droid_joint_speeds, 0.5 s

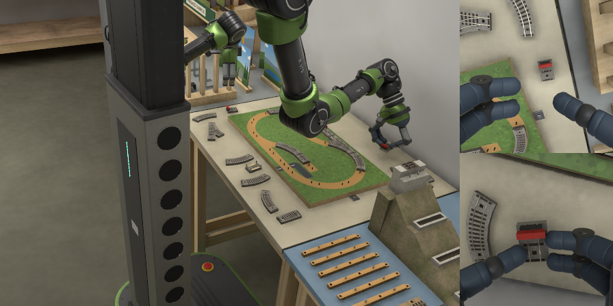R joints -9 18 82 -41 -96 -99, 585 -219 896, 0 -2 -100, -20 98 -2, 16, tips 0 -17 129, 12 16 131, -12 16 131. L joints -4 -28 142 -35 -93 -125, 300 270 974, 0 0 -100, 50 87 0, 28, tips 0 23 130, 12 -22 131, -12 -22 131. Torso joints 699. Base. Camera -514 -960 1663, 47 69 -55, 84 -54 4

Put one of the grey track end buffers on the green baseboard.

[-0.16, -0.68, 0.87, 0.21, 0.36, -0.73, 0.99, 0.000, 0.000, 0.000, 0.000, 0.000, 0.000, 0.000, 0.000, 0.000, 0.00, 0.00, 0.00, 0.00, 0.00, 0.00, 0.78, 0.000, 0.000, 0.000, 0.000, 0.000, 0.000, 0.000, 0.000, 0.000, 0.000, 0.000, 0.000, 0.000]
